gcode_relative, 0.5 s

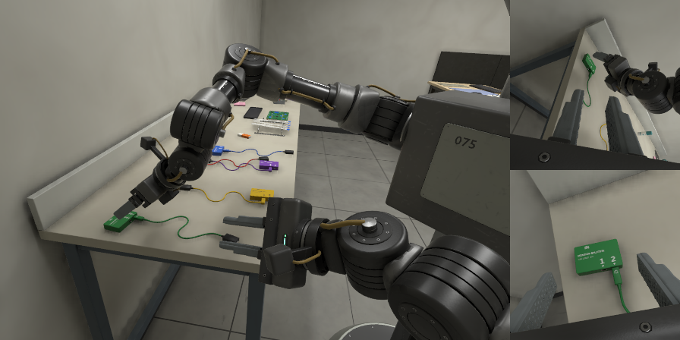R 637 -511 75, 46 -58 -67, -78 -62 0, 90. L 569 -191 171, 36 -88 -30, -45 -45 77, 26. Camera 755 105 454, -54 -71 -44, -81 59 5

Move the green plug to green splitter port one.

T1 G91 G1 X28.1 Y-36.0 Z-37.7 A4.8 B4.0 C-0.5 S84.0
